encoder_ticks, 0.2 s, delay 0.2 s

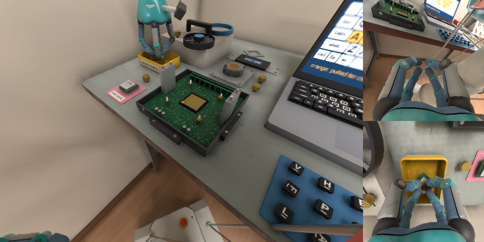R joints 94 25 -109 60 115 -63 -28, 560 -114 895, 0 1 -100, 28 96 1, 17, tips 0 -14 122, 17 0 122, 0 17 122, -16 0 122. L joints -16 55 -45 134 -84 23 -102, 170 99 872, 19 -95 -26, -33 -31 89, 13, tips 0 14 123, 13 0 124, 0 -13 124, -13 0 123. Torso joints 477. Base. Head -21 50. Camera 148 -28 1066, 60 -23 -77, -36 -93 0
3120,2332,812,2729,3352,1334,1733,17,0,-14,122,17,0,122,0,17,122,-16,0,122,1863,2675,1541,3571,1095,2314,886,13,0,14,123,13,0,124,0,-13,124,-13,0,123,477,0,0,2048,1806,2617

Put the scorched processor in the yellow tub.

3092,2313,812,2703,3337,1347,1729,3,0,-4,116,-1,0,112,0,0,113,1,0,113,1863,2675,1541,3571,1096,2314,886,13,0,14,123,14,0,124,0,-13,124,-13,0,123,477,0,0,2048,1806,2617
